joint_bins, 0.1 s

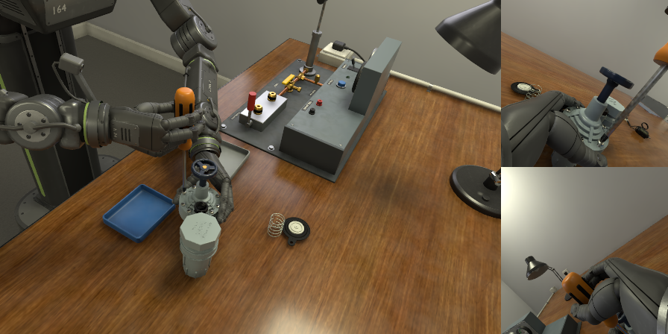R joints 53 71 -65 109 51 4 109, 567 -202 248, 26 96 -10, 96 -26 5, 23, tips 13 22 104, 20 57 105, 5 57 105, -8 34 55, -18 33 48. L joints 50 -3 -70 58 -1 -12 126, 601 -223 70, 8 -95 -31, -100 -8 0, 71, tips 13 1 105, 17 -87 105, 3 -78 107, -11 -77 103, -23 -77 90. Torso joints 638. Camera 840 -581 566, -29 69 -67, 87 49 12

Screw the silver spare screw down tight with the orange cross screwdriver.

149 126 104 121 110 142 148 71 128 128 128 128 128 128 128 128 128 128 128 128 128 128 128 128 128 128 128 128 128 128 178 127 128 128 128 128 128 128 128 128 128 128 128 128 128 128 128
